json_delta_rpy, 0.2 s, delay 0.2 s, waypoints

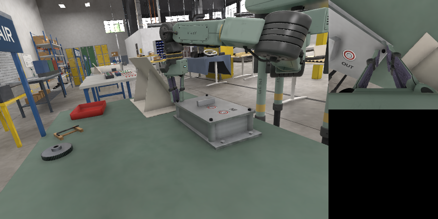R 568 -273 954, 0 0 -100, 22 -97 0, 18. Base. Camera 1068 248 1139, -60 -74 -30, -75 65 -12

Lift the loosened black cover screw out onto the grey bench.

{"arm": {"position": {"x": 1.3, "y": 5.7, "z": -0.2}, "rotation": {"roll": -0.1, "pitch": 0.0, "yaw": -54.9}}, "base": {"forward": -0.2, "left": 0.3, "turn_left": 0.0}}
